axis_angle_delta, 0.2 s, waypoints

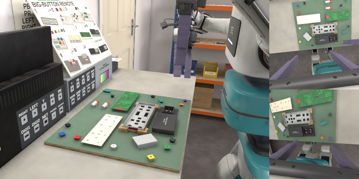R 280 -134 996, -7 32 -94, -26 -92 -30, 128. L 282 117 1127, 0 0 -100, 0 -100 0, 128. Base. Camera 257 773 1267, 21 -91 -36, -97 -24 3

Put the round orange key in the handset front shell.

right position: -0.6 0.5 -1.0; rotation: -0.69 -0.23 0.68 6.2
left position: 0.0 0.0 0.0; rotation: -0.97 0.22 -0.04 0.1
base: 0.0 0.0 0.0
